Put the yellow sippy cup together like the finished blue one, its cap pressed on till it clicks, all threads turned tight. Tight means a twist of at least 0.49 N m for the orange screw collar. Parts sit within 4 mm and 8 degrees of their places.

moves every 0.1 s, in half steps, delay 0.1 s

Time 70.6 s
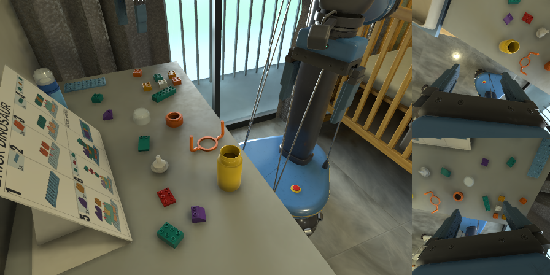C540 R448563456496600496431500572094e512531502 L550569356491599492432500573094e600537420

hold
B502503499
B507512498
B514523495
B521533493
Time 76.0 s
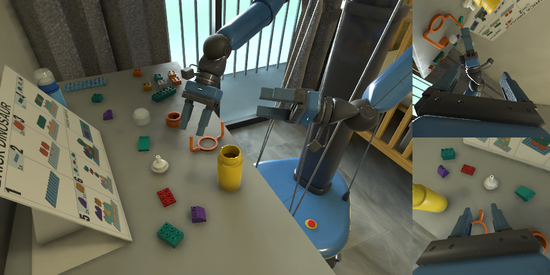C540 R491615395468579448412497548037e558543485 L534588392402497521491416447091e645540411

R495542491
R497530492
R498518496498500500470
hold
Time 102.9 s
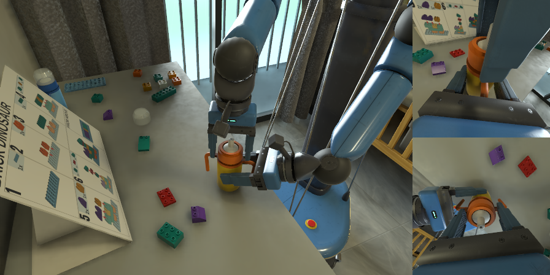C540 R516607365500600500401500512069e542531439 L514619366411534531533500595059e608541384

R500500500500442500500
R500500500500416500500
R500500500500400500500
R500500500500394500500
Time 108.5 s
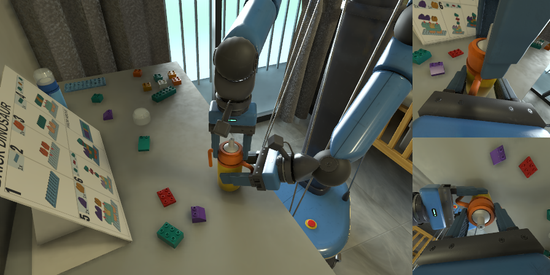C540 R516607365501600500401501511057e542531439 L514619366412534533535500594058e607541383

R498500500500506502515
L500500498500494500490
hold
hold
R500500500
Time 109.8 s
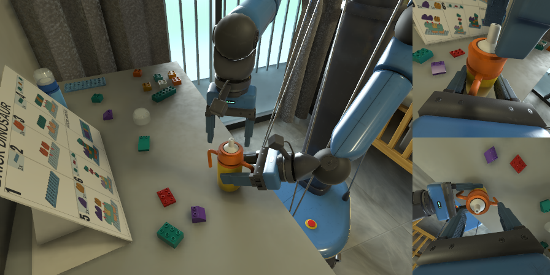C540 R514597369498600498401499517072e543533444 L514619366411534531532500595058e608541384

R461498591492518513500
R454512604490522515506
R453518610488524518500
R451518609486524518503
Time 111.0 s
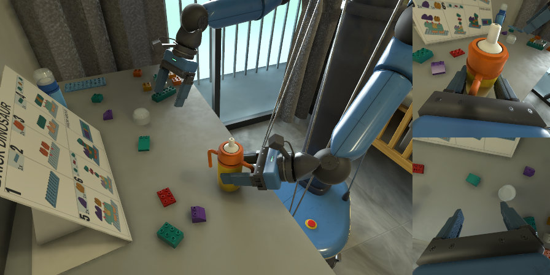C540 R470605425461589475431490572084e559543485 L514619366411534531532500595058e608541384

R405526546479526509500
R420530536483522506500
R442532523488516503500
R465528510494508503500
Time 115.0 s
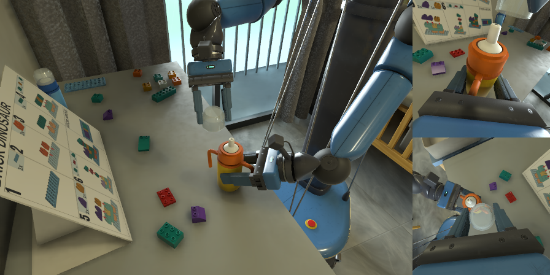C540 R508589372510582443401500483053e549542471 L514619366411534531532500595058e608541384

hold
hold
hold
hold
R505500493
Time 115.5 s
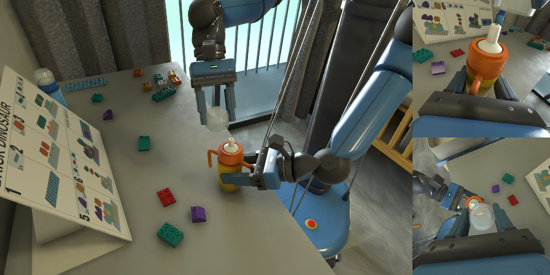C540 R509588371511581443402500481053e548542470 L514619366411534531532500595058e608541384

R512500484
R523502471
R532504464498500500500
R530512466
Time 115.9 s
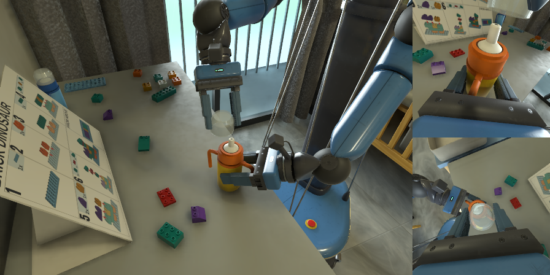C540 R513589367511581443402500481053e548542469 L514619366411534530532500595058e608541384

R521520475
R511528489
R503532496
R502528500
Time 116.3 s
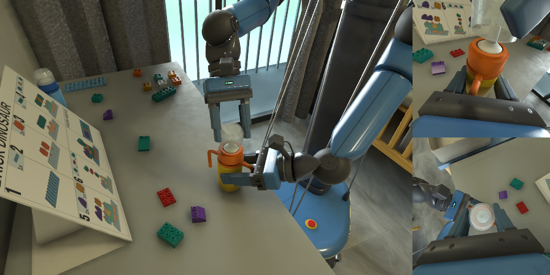C540 R517595362511581442402500481053e548542466 L514619366411534531532500595058e608541384

R500522500
R500520500
R500516500
R500516500
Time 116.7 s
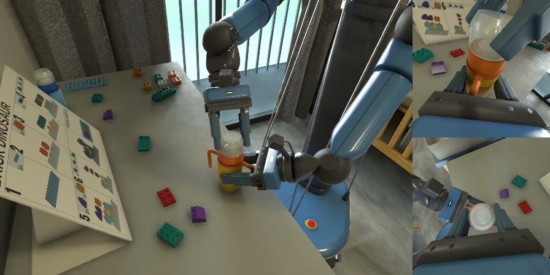C540 R517599362511581442402500481054e548541466 L514619366411534530532500595058e608541384

R500522502
R500526502
R500528502
hold
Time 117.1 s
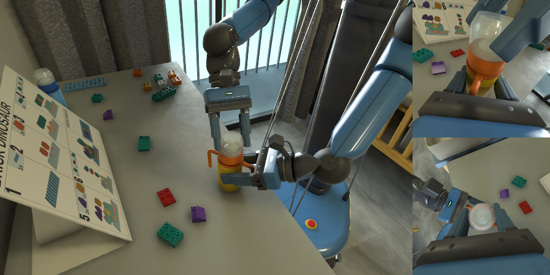C540 R517599362511580441402499481055e548541466 L514619366411534530532500595058e607541384

hold
R500516500
R500508500
R500500500
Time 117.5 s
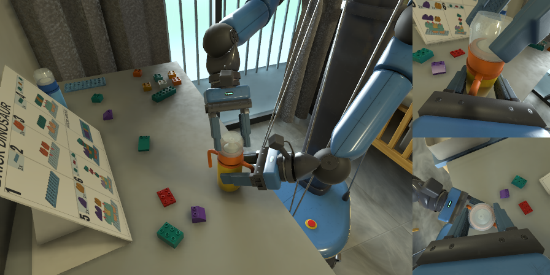C540 R517599362511580441402499481055e548541466 L514619366411534530532500595058e607541384

R500492502
hold
R500492500
hold
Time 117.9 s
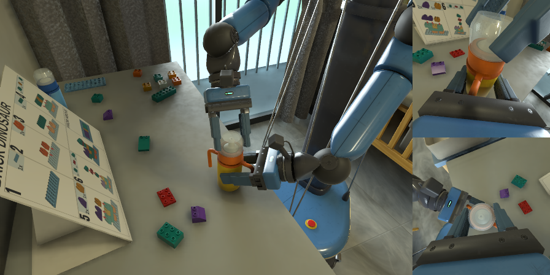C540 R517599362511581442402499481054e548542466 L514619366411534531532500595058e608541385

hold
R500496500
R500498500
R500500502
R500502502500500498522 L500502500498500500528
R500502502
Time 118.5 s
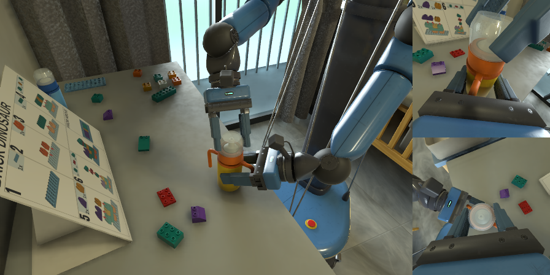C540 R517599362511581442402500481054e548541466 L514619366411534530532500595058e608541384

hold
hold
hold
hold
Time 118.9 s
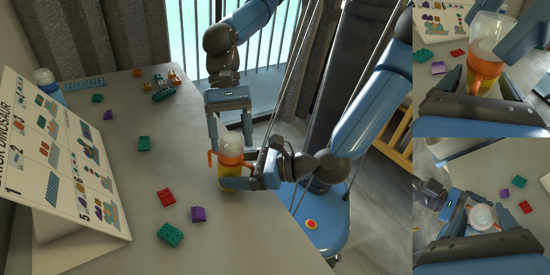C540 R517599362511581442402500481073e548541466 L514619366411534530532500595086e608541384

L502498500
R500490504 L510496497
R499478506 L523494493
R498458516 L543488487
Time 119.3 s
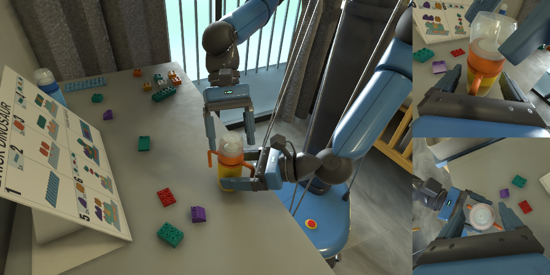C540 R517598363512581442402500481076e548542466 L515619365411534530532500595086e609541385

R497438527 L560484481
R495418539 L579478472
R490406548 L591476469
R490410552 L591480471
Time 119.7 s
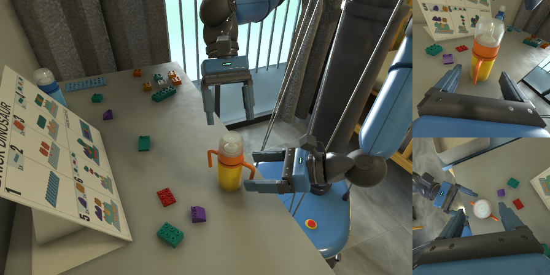C540 R515583369511581442402500481076e550542471 L530615360411534530532500595086e617543391

R491424545 L579484474
R494446533 L556490479
R494466521 L535494486
R497484508 L515496492
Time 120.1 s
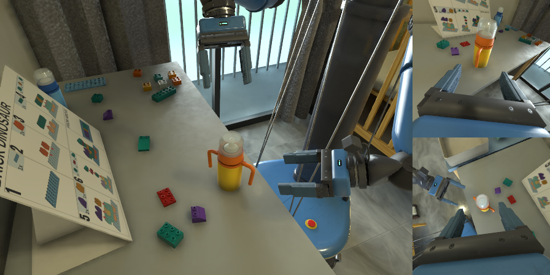C540 R514567379511581442402500481076e551543475 L546612355411534530532500595086e623544396

hold
L500500500
hold
hold
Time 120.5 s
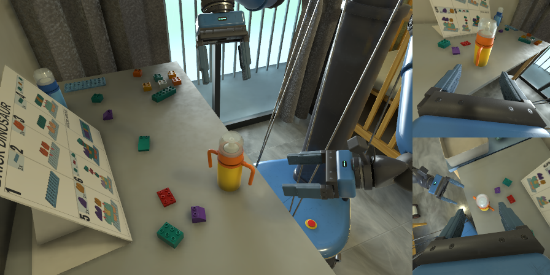C540 R514567379512581442402500481076e551543475 L547612355411534530532500595086e623544396

hold
hold
hold
hold
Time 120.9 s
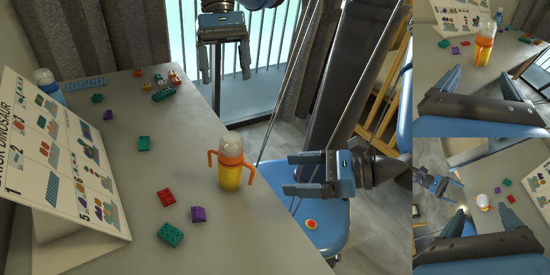C540 R514567379512581442402500481076e551543475 L547612355411534530532500595086e623544396

hold
hold
hold
hold
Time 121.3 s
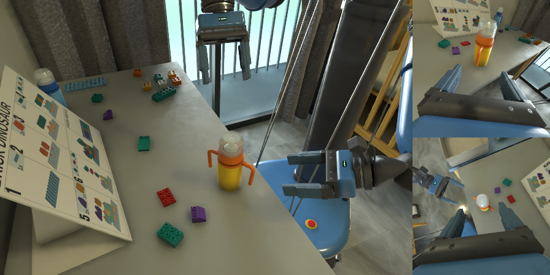C540 R514567379512581442402500481076e551543475 L547612355411534530532500595086e623544396

done
